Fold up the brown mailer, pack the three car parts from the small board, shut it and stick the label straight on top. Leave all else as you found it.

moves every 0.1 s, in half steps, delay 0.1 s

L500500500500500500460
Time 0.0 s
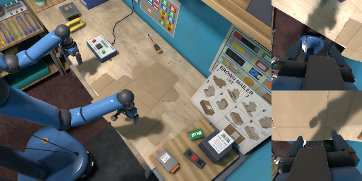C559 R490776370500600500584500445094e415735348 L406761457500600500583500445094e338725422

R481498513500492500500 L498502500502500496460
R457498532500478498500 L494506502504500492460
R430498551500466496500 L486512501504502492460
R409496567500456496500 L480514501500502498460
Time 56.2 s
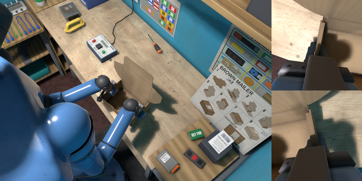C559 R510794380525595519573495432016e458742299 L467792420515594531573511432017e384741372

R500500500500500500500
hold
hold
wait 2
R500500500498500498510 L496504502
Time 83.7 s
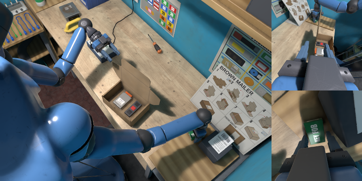C559 R582790349502600493528493404062e508723321 L473729437568542440434501425050e396731406

hold
hold
hold
hold
R500468500
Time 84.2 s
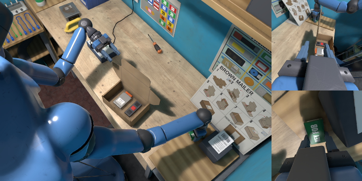C559 R582790349502600493528493404050e508723321 L473729437568542440434501425050e396731406

R498434500
R482412501500496500500
R458410504502490500500
R426438511502482500500
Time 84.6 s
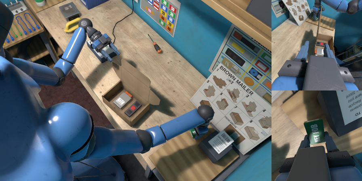C559 R579776350503600494531493405050e504726320 L473729437568542440434501425050e396731406

R397474516502476500500
R385494520506474496500
R383500519510472492500
R383502519508472492500
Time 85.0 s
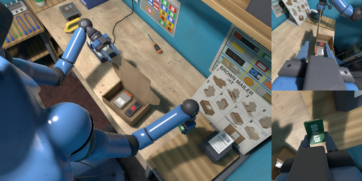C559 R557770353507600499547496412050e484736315 L473729437568542440434501425050e396731406

R383504521508474494500
R385504530506476498500
R388504540504478502500
R392502554504482504500
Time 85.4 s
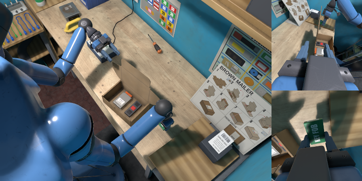C559 R532770359510599505563497422050e467741307 L473729437568542440434501425050e396731406

R397502564506488504500
R403504574504492504500
R409502581504494504500
R411502583504494506500
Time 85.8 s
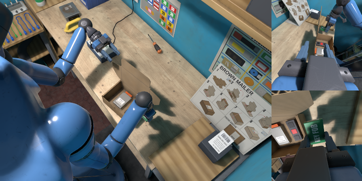C559 R510770374508599508569500428050e463741308 L473729437568542440434501425050e396731406

R413502583
R411502581500496506500
R411502581500494506500
R415510577494496506500
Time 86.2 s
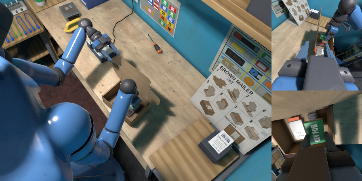C559 R493771389505599509571503430050e463740314 L473729437568542440434501425050e396731406

R425524567488496506500
R454552538488498506500
R484574511492500504500
R498570500
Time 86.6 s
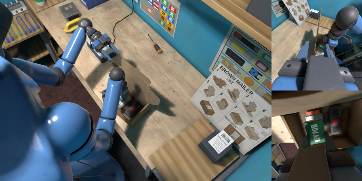C559 R478777402501600501573500432049e463738325 L473729437568542440434501425050e396731406

R500552498500500502511
R500528498
hold
hold
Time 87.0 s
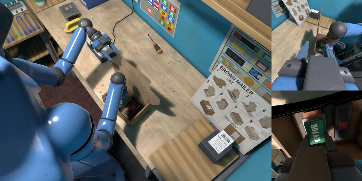C559 R478788402500600500573500432055e463738324 L473729437568542440434501425050e396731406

hold
hold
hold
R500468498
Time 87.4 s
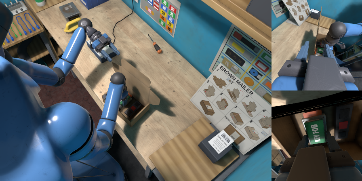C559 R478789402500600500573500432061e463738324 L473729437568542440434501425050e396731406

R502434496502502500480
R516418489512510504500
R535420475520518511500
R558442454521530521500
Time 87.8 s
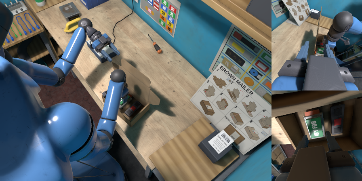C559 R480775401497600506569506428060e464739321 L473729437568542440434501425050e396731406

R576464439521542529500 L504500496500500500494
R587474433521548533500 L515508487
R587476433521548533500 L527516475500502502476
R582476439519550533500 L539524466
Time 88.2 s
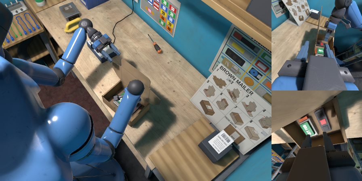C559 R495767390483596524544529415041e466740312 L474730436568542440434501425045e397731405

R580476445519552535510 L544526460500502502500
R574478459517550539500 L540524462
R565482473512548543500 L535522467
R559484484508546548500 L531520471
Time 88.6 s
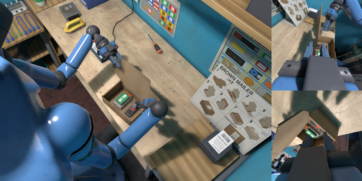C559 R514761377470582548493549413051e471740307 L484736427566543439432500426026e399733400

R554486490506544552500 L525516475500500500474
R552486494504540552500 L515508487
R550486496504536552500 L504502496
R548486498502532554500
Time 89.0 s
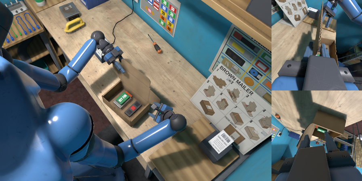C559 R525758375459567562453542423051e478739308 L488739422566543438432499426026e400733399

R550486502500528554520
R559486520496518552500
R566488541492506546500
R556494552493494530500
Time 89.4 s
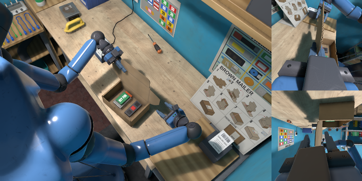C559 R539755378447546571425512435063e498731312 L488739422566543439432500426007e400733399

R542500556493484514500
R526500553494480508500
R488498548
R455498536
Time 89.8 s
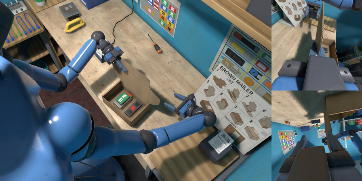C559 R547754390433542562432500427071e512720322 L489739422566543438432499427007e400733399

R438500506500502498500
R435498481502504498500
R435500471504506498500
R437500474502506498497
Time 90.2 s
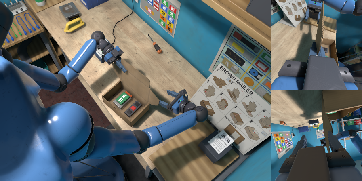C559 R536754391435543563431501428070e502728319 L488739422566543438432500427007e400733399

R432502491500500500500
R430502511500494502494
R433502529498492502500
R440502542498496502486
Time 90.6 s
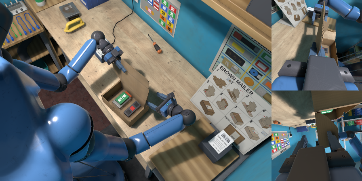C559 R520754389435543563431501428064e487735315 L488739422566543438431500427007e400733399

R452500550
R464498551502500500480
R481498537
R495500522500500500476
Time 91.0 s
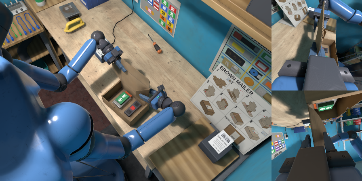C559 R510754400434542562432500427031e484736318 L488739423566543438432499427007e400733399

R502500510
R502500504500500500484
R500500500
R498500500
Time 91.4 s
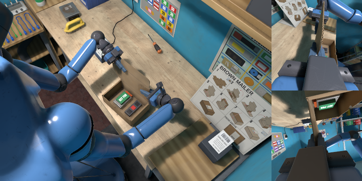C559 R510754401433543560433500426011e485735319 L488739423566543438432500427007e400733399

hold
hold
L500500498500498500519
hold
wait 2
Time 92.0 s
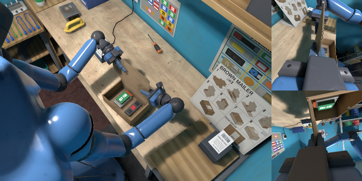C559 R510754401433543560434500425010e485735319 L488739423566543438432500427007e400733399

hold
hold
L500498500500500500524
L488504512
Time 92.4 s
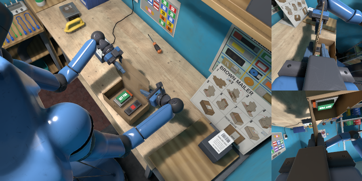C559 R510754401433543561432500426010e484735318 L488739422566543439432500427040e400733399

L471512531
L454520550
L439526566
L431528571
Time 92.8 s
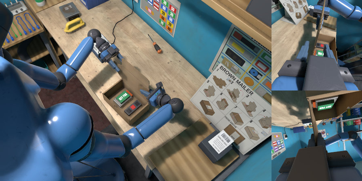C559 R510754401433543561432500426010e484735318 L479743433567542439432500427050e397732403

L431530573500500500520
L443530576
L461532577
L497532570
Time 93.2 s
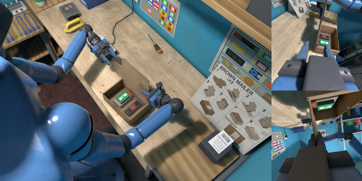C559 R510754401433543561432500426010e484735318 L466750449567542438432500427054e395728413

L540528560
L559520526
L557508478
L530502447
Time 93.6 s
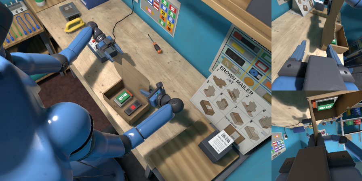C559 R510754402433543561432500426010e484735318 L476754455566542438432500427070e402722420

L499498434
L479498433
L475500433500500500500
L489500432
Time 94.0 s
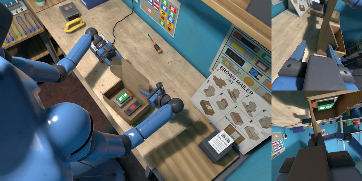C559 R509754401433543560433500425010e485735319 L474754441567543439432500426069e396731406

L509500432500500500495
L527500435
L538500441498502500480
L550500452
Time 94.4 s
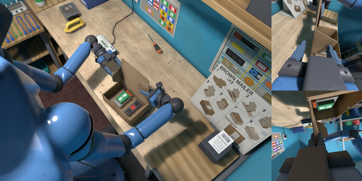C559 R510754401433543561433500426010e484735318 L478754427566543439432500427070e395735397

L558500462500500500461
L547500478
L530500491500500500469
L516500497
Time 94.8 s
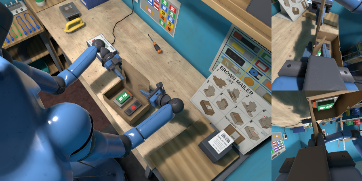C559 R510754401433543560433500425010e485735318 L488754422566543439432500427018e398734396

L508500498500500498491
L504500496500498498493
L502500494500496500494
L500500494498496500494
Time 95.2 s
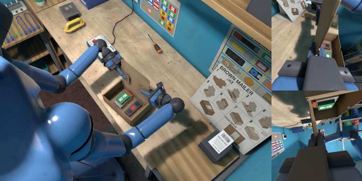C559 R510754401432543560434500425010e485735319 L489754421565543437431500428011e399734397

L502500496498494500494
hold
hold
L506500502500494500516
L504500508500494500534
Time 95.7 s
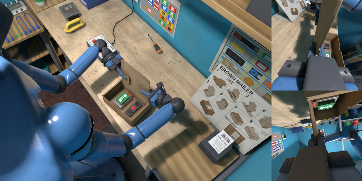C559 R510754401432543560434500425010e485735319 L488754421564543437430500429011e399734397

L483500515
L459500524500494500538
L446500544
R496500498502500498500 L446494560500498500526
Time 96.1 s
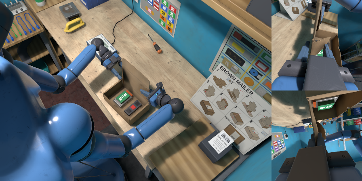C559 R510754401434543562432500427010e484735318 L481754427566543438431500427056e397734398

R488502490515500487500 L448474546502498500500
R479504479529500473500 L451454518508498500500
R475508473535500467500 L455450486522496503500
R475512473537500467500 L457456464534494505500
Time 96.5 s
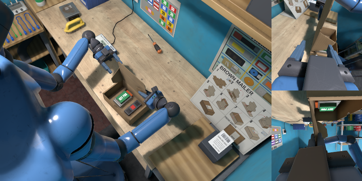C559 R506755398441542569434524429010e476739311 L471746432567548443433506426072e392735398

R477516473539500468500 L462464454540494506500
R477520473539500470500 L466468455542494506500
R479524477537500469500 L468470457540494506500
R481526479535500469500 L468470459540494506500
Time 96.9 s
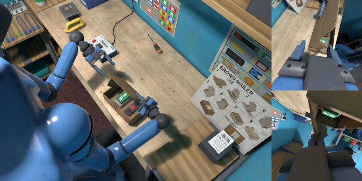C559 R502758393450536579443555439010e466741304 L463740423567564462436523427072e387739387

R485530481535500469500 L466470459542494506500
R487530483533500471500 L476472455538494503500
R494522490521500483500 L518484441522498503500
R500510496508500496500 L567498427
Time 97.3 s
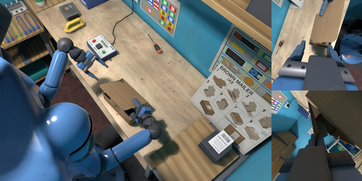C559 R498763389458526587461581456010e455742297 L459733411566574487438542434072e380741374

L589504419500500500500
L589506417
L567518421
L543534428
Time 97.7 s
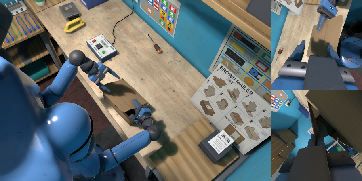C559 R498764389458526587461581457010e455742297 L476735393565575487438543434072e382741372

R502504500500500502500 L512548448
L491558470
L490566488
L500570500498500500496
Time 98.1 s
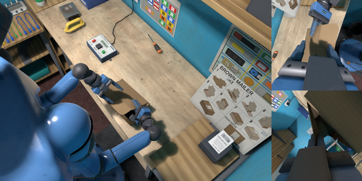C559 R498764389458527587462582456010e455742297 L476747386566574487439543434072e373742368

L515568515
L525560525500500502491
L525546525
L519532521500500500491
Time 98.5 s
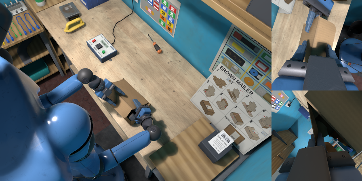C559 R498764389459527587462582457010e455742297 L480759389565575486438542434063e373742368

L513516515
L508506510
L506502506
hold
